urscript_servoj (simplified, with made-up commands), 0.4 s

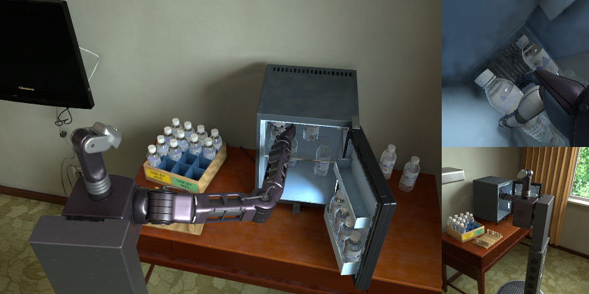R joints 39 68 -38 68 41 0 119, 627 -508 339, 87 48 -7, 48 -88 0, 67, tips 12 -1 104, 20 79 105, 5 79 105, -8 34 55, -18 33 50. Torso joints 700. Base. Camera -762 -452 1425, 75 10 -66, 10 -99 -3
servoj([0.6890, 1.1875, -0.6581, 1.1813, 0.7146, -0.0045, 2.0850])
rq_move(42)
set_thumb([0.012, -0.001, 0.104])
set_index([0.020, 0.079, 0.105])
set_middle([0.005, 0.079, 0.105])
set_ring([-0.008, 0.034, 0.055])
set_little([-0.018, 0.033, 0.050])
set_torso([0.700])
set_base([0.000, 0.000, 0.0000])

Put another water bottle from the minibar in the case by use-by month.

servoj([0.6881, 1.1876, -0.6571, 1.1817, 0.7146, -0.0043, 2.0849])
rq_move(86)
set_thumb([0.012, 0.007, 0.104])
set_index([0.020, 0.070, 0.105])
set_middle([0.005, 0.072, 0.105])
set_base([0.000, 0.000, -0.0001])
